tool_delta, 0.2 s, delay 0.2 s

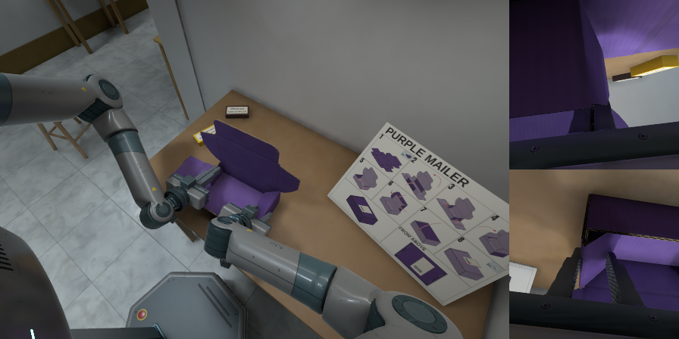R 1 709 291, 31 79 53, -85 -2 53, 39. L -154 709 447, 46 43 78, -86 1 51, 2. Base. Camera 1568, -2 84 53, 100 3 0

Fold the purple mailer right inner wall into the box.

R514487518506504498491 L507501503500502501498 B500500500
